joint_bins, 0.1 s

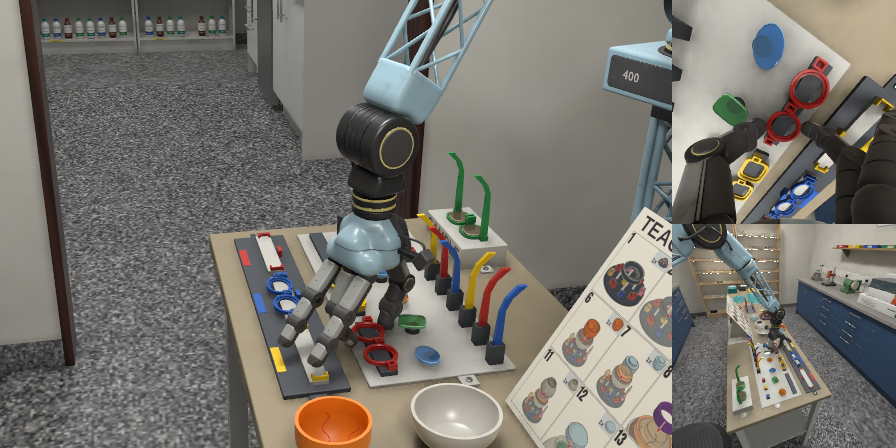R joints -6 58 -1 89 2 33 -8, 791 71 23, 0 0 -100, 98 21 0, 46, tips 0 -36 176, 30 124 158, 0 33 178, -30 125 157. Torso joints 664. Base. Camera 1350 908 630, -47 -78 -41, -86 50 3

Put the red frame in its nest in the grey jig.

128 128 128 128 128 128 128 73 128 130 128 128 127 128 128 125 128 128 126 129 128 128 128 128
